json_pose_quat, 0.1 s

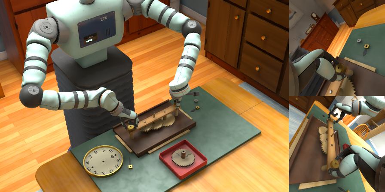R 412 -61 99, 0 -1 -100, 58 82 -1, 18, tips 13 18 104, 12 60 105, 5 37 57. L 415 195 100, 0 0 -100, 91 -42 0, 19, tips 12 -17 104, 13 -62 106, 5 -36 59. Base. Camera 1453 -682 1264, -64 43 -63, 58 81 -3
{"right": {"position": [0.412, -0.061, 0.099], "rotation": [0.001, 0.302, 0.953, -0.005], "gripper": 0.018, "thumb": [0.013, 0.018, 0.104], "index": [0.012, 0.060, 0.105], "middle": [0.005, 0.037, 0.057]}, "left": {"position": [0.415, 0.195, 0.100], "rotation": [0.001, -0.843, -0.538, -0.002], "gripper": 0.019, "thumb": [0.012, -0.017, 0.104], "index": [0.013, -0.062, 0.106], "middle": [0.005, -0.036, 0.059]}, "base": [0.000, 0.000, 0.000]}

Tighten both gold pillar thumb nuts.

{"right": {"position": [0.413, -0.061, 0.101], "rotation": [-0.002, 0.136, 0.991, -0.002], "gripper": 0.019, "thumb": [0.012, 0.018, 0.104], "index": [0.012, 0.061, 0.105], "middle": [0.005, 0.036, 0.061]}, "left": {"position": [0.415, 0.196, 0.100], "rotation": [0.002, -0.740, -0.673, 0.003], "thumb": [0.013, -0.017, 0.104], "middle": [0.005, -0.036, 0.061]}}
